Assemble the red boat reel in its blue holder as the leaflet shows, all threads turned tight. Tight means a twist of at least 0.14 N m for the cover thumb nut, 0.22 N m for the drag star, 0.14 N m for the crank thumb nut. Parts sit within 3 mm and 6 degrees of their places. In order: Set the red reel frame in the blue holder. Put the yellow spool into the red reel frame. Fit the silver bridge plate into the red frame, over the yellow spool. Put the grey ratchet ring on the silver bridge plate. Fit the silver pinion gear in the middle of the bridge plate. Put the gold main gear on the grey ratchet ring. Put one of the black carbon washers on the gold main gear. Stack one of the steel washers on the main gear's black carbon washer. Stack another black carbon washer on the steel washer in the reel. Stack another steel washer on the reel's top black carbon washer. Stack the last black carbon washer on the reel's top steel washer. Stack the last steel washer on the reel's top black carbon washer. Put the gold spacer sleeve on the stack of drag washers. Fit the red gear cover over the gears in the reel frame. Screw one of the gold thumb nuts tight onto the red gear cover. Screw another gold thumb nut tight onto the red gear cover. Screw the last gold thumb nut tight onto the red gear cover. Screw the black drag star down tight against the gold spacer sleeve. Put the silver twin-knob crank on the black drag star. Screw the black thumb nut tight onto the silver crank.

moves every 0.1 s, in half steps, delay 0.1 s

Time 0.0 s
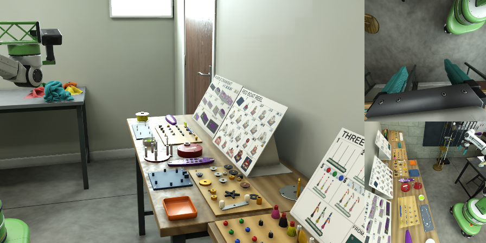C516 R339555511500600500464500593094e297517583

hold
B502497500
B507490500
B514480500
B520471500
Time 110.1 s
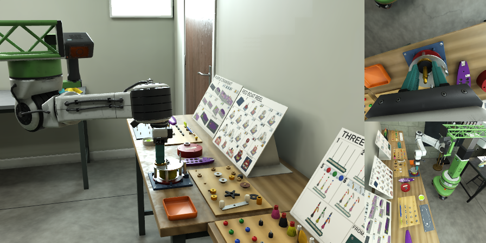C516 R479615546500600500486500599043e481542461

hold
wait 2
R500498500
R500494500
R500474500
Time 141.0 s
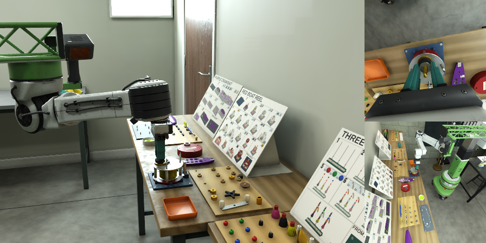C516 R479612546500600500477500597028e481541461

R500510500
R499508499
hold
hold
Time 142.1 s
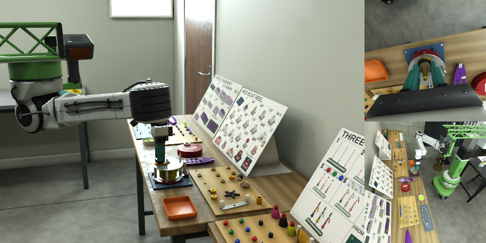C516 R479614546500600500477500597036e481542461

hold
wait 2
R500498500
R500486500
R500462500
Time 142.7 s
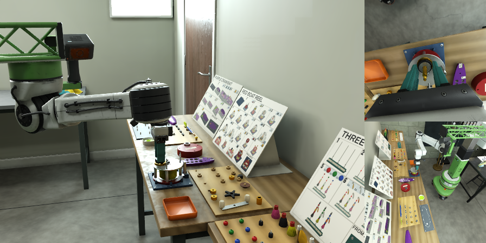C516 R479613546500600500477500597036e481541461

R500440500
R501426499e487450496
R517432491
R540450477
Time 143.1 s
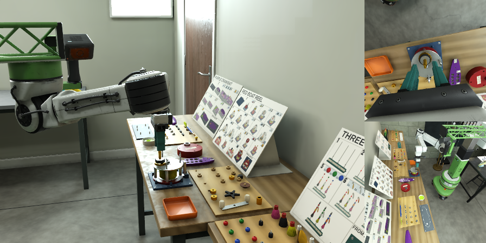C516 R480599545500600500477500597036e478533459

R565474462
R587494449
R598510443e487518467
R599520442e490520475
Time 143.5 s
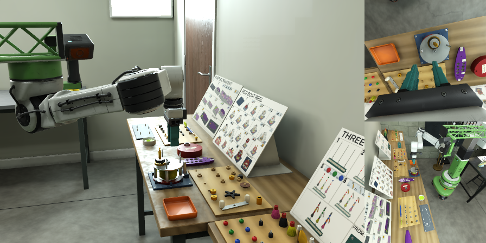C516 R497597536500600501477499597036e475534452

R598524440e493522480
R598528440
R599530442499500499500
R598536443
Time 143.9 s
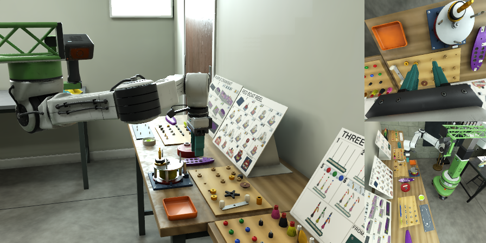C516 R517602524499600500477499597036e475540449

R598536443
R595538443e510530509
R595540446e514526518
R595544446e518526528
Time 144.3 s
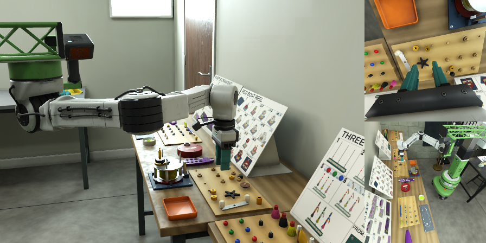C516 R537610512499600500477500597036e477546451

R592546446
R588546448
R577542457
R558538469
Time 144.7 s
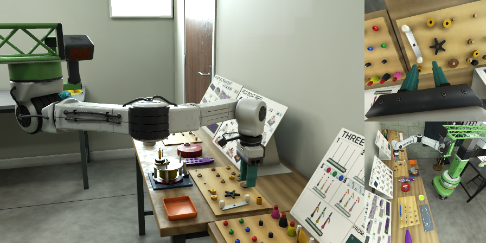C516 R555620501499600500477499597036e481554459

R536530481
R518520492
R507510498
R503504500
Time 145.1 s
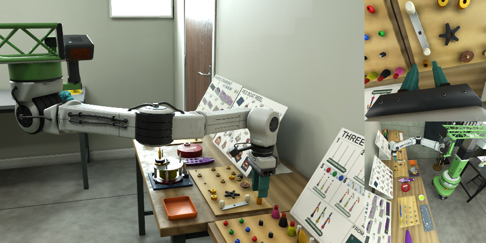C516 R560624498500600500477500597036e483557462

hold
hold
hold
hold
R499518501500498500493
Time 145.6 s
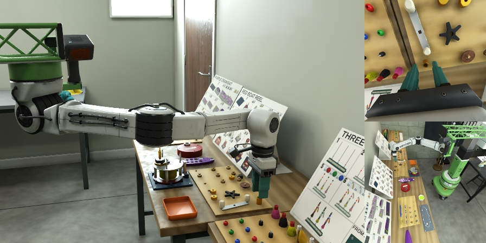C516 R561624498500600500477500597036e483557463

R499534501e502512504
R499536501500500500500
R500524500
R499514501
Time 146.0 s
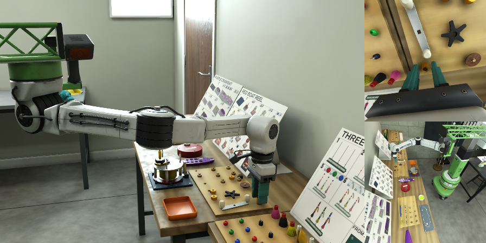C516 R560631498500600500477500597029e483560463

hold
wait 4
R500500500500500500470
hold
hold
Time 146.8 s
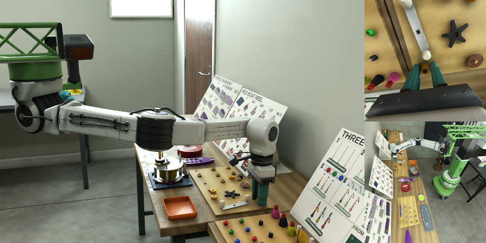C516 R560632499500600500477500597029e483560463

hold
hold
hold
R500486500
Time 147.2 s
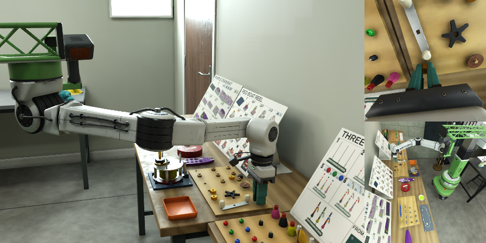C516 R560632499500600500477500597015e483561463

R499464501
R485440508
R460426520
R438422535e483448460
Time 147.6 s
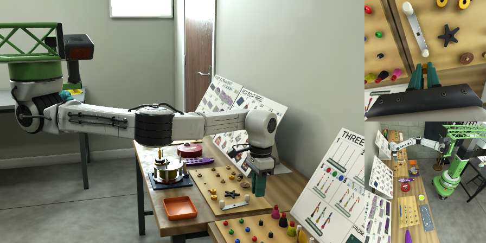C516 R557621501500600500477500597014e481555459

R421432545e478448461
R412444552e479458464
R405456554e480464471
R405454557
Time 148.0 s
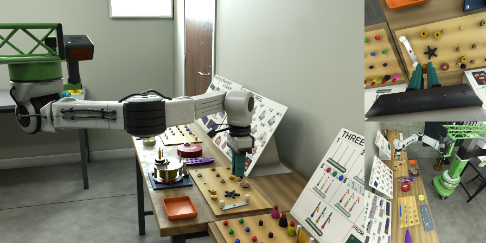C516 R542610509501600500477500597014e478548453

R402464557
R401468558
R399472557e493472496
R399476560e496472502
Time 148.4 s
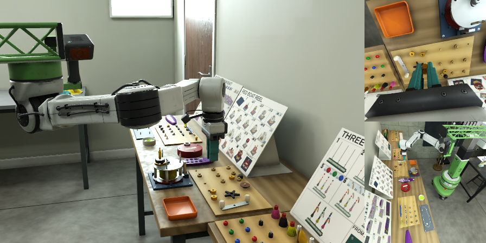C516 R519602522501600500477501597014e474540449

R399476560e500476508
R399480560e503478514
R399484560e507474522
R399488560
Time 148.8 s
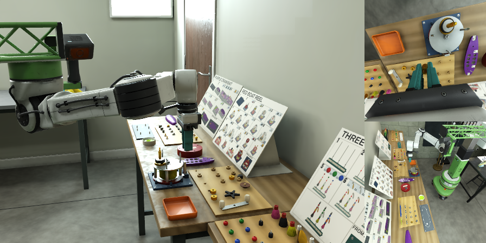C516 R499598534501600500477500597014e475534452

R401492558
R414498549
R437506537
R460510523
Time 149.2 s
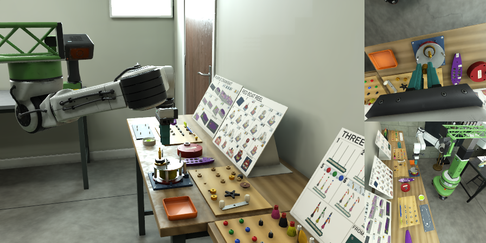C516 R483597543501600500477501597014e477532457

R479512514
R493508505
R499504501
hold
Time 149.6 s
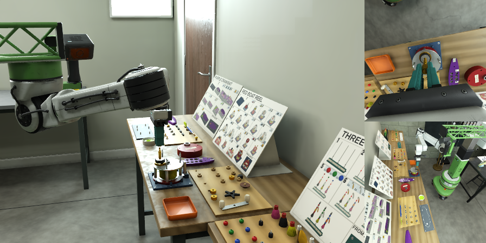C516 R479599546500600500477500597014e479533460

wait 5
R500500500
R500502500
R500504500
R500508500
R500510500
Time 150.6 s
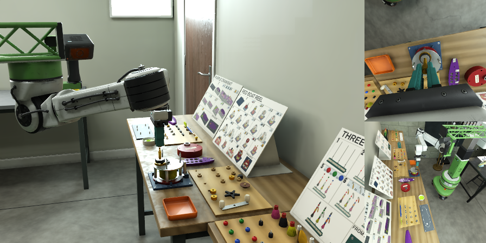C516 R479600546500600500477500597014e479533460

R500510500
R500510500
R499512499
R499512499
